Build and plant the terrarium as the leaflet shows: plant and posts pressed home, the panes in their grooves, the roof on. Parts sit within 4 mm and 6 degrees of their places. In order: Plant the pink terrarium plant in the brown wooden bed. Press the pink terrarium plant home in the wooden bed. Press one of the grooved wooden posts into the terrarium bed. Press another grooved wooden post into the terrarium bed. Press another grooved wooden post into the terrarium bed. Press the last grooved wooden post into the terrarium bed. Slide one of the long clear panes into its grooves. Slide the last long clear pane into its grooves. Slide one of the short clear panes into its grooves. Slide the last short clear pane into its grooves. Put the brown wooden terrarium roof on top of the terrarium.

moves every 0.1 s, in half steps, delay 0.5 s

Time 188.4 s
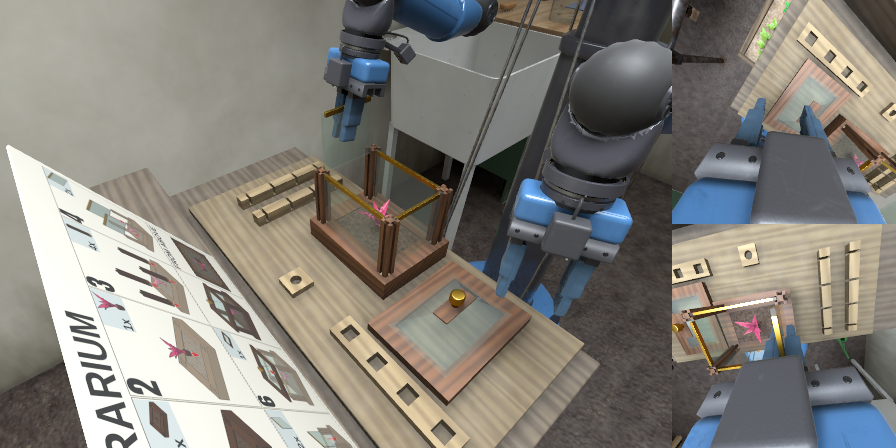C541 R501580397481597485437500578009e565546462 L555590319492598483410500543051e625546373

R500558500
R502556500
R500554500
R500542502
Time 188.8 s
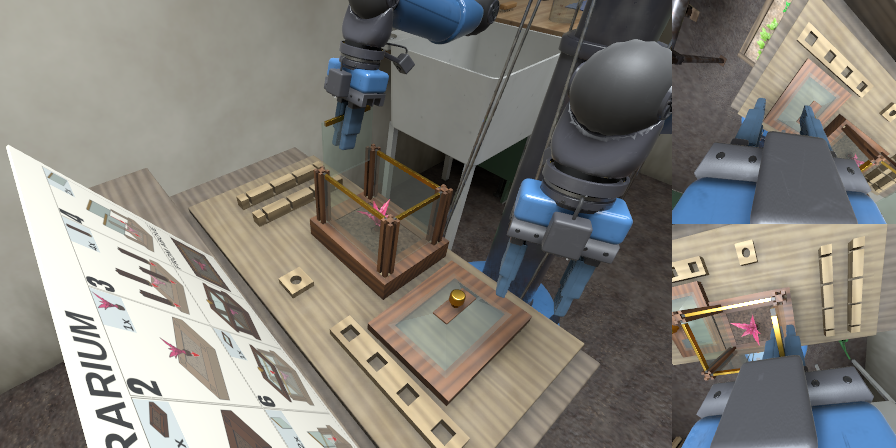C541 R501585397481597485437500578009e566546463 L555589319492598483410500543051e625546373

R500526502
R502516500
R500510500
R500504500
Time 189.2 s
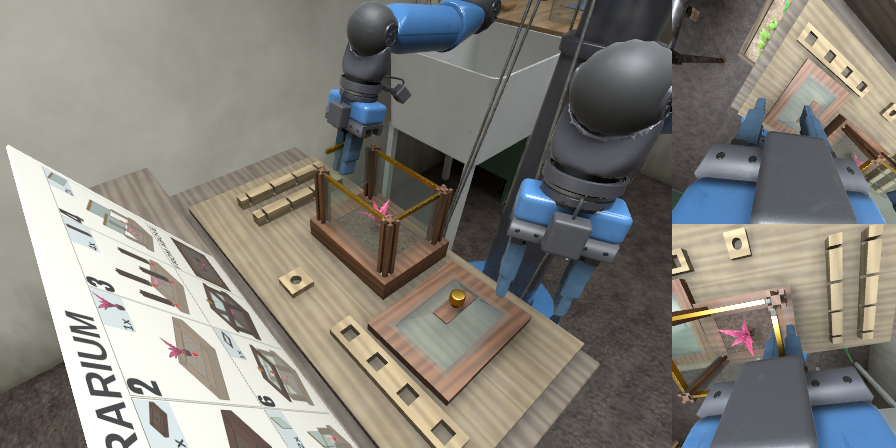C541 R501598397481597485437500578009e567546464 L555589319492598483410500543051e625546373

hold
hold
R500500500500500500524
hold
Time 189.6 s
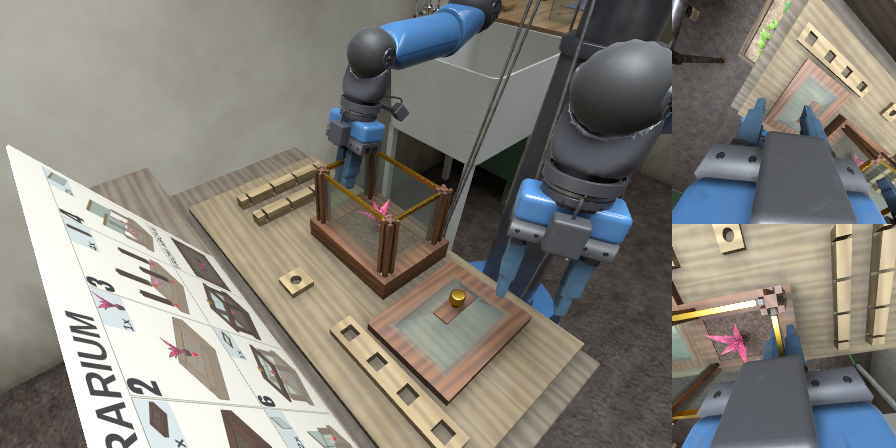C541 R501605397481597485437500578009e567546465 L555590319492598483410500543051e625546373

hold
hold
hold
hold
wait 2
